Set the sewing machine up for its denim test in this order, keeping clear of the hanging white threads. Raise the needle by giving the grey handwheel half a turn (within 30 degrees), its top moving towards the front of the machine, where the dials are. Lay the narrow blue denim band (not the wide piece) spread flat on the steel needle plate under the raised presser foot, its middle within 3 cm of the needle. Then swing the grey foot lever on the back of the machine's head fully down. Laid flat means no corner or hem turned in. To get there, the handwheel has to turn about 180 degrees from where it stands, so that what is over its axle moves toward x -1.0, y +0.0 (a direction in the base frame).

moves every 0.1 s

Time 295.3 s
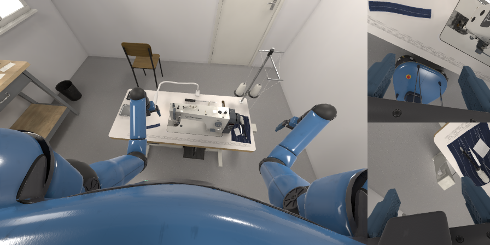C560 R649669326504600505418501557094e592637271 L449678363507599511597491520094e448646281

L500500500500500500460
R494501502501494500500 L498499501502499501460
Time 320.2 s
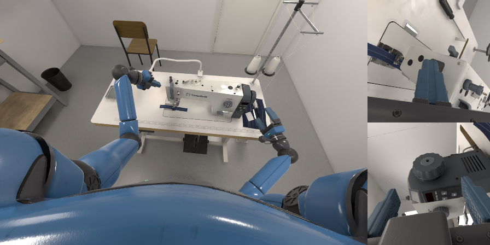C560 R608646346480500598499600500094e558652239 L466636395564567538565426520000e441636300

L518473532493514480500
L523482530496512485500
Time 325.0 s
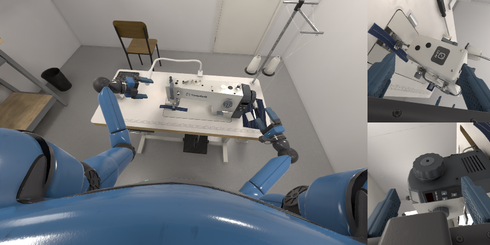C560 R608646346480500598499600500094e558652239 L452636383571555545547416529094e434641290

hold
hold
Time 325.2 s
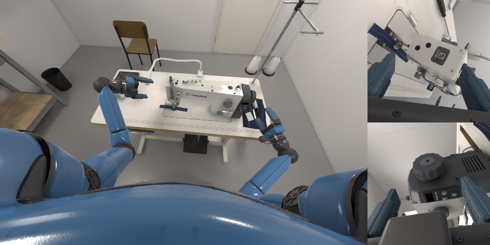C560 R608646346480500598499600500094e558652239 L452636383571555545547416529094e434641289

done
